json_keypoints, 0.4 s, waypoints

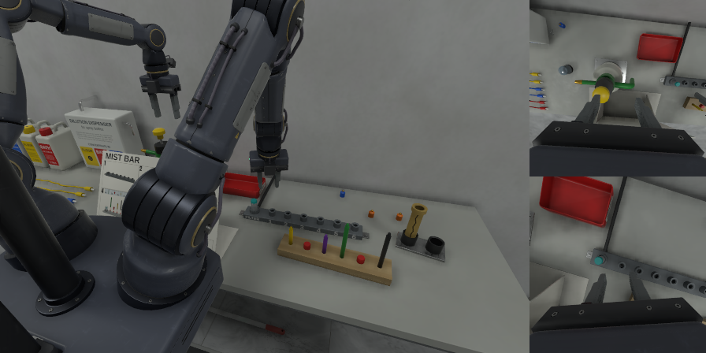R 474 -232 153, 19 8 -98, 37 -93 0, 41. L 507 122 345, 0 0 -100, 1 -100 0, 63. Base. Camera -203 -443 613, 81 27 -52, 30 -95 -3
{"right": {"points": [450.3, -241.4, 270.5, 462.4, -203.5, 153.2, 484.9, -260.2, 153.1]}, "left": {"points": [507.5, 122.5, 465.1, 507.5, 81.0, 345.1, 506.8, 163.7, 345.0]}, "base": [0.0, 0.0, 0.000]}

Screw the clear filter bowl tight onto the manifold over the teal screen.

{"right": {"points": [444.4, -367.8, 354.5, 441.4, -336.1, 234.9, 463.9, -392.7, 234.8]}, "left": {"points": [498.0, 273.6, 452.3, 498.3, 232.2, 332.3, 496.9, 314.9, 332.3]}, "base": [-0.2, -0.1, 0.000]}
